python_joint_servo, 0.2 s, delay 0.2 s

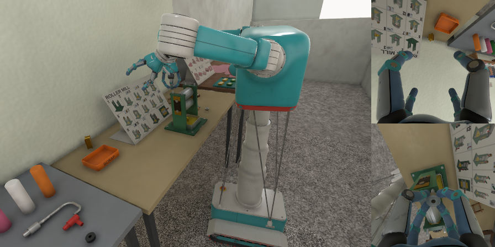R joints 92 17 -71 74 -90 92 -32, 458 30 272, 0 0 -100, 30 -95 0, 22, tips 0 -18 122, 18 0 122, 0 18 122, -17 0 122. L joints 97 68 -84 126 -128 80 -130, 523 241 381, 76 13 -63, -56 62 -55, 103, tips 0 59 123, 59 0 123, 0 -58 124, -59 0 123. Torso joints 489. Base. Camera 98 994 619, 26 -83 -49, -96 -26 -6
right.servo_j([1.606, 0.291, -1.232, 1.291, -1.568, 1.608, -0.564])
right.gripper.move(0.022)
right.move_thumb(0.000, -0.018, 0.122)
right.move_index(0.018, 0.000, 0.122)
right.move_middle(0.000, 0.018, 0.122)
right.move_ring(-0.017, 0.000, 0.122)
left.servo_j([1.698, 1.191, -1.471, 2.196, -2.226, 1.394, -2.265])
left.gripper.move(0.103)
left.move_thumb(0.000, 0.059, 0.123)
left.move_index(0.059, 0.000, 0.123)
left.move_middle(0.000, -0.058, 0.124)
left.move_ring(-0.059, 0.000, 0.123)
torso.move(0.489)
base.move(0.000, 0.000, 0.000)

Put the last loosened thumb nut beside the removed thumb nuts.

right.servo_j([1.608, 0.325, -1.223, 1.337, -1.556, 1.620, -0.519])
right.gripper.move(0.007)
right.move_thumb(0.000, -0.006, 0.116)
right.move_index(0.001, -0.001, 0.113)
right.move_middle(0.000, 0.002, 0.114)
right.move_ring(0.000, -0.001, 0.113)
left.servo_j([1.699, 1.190, -1.471, 2.196, -2.226, 1.395, -2.264])
left.gripper.move(0.104)
left.move_index(0.059, 0.000, 0.124)
left.move_ring(-0.059, 0.000, 0.124)
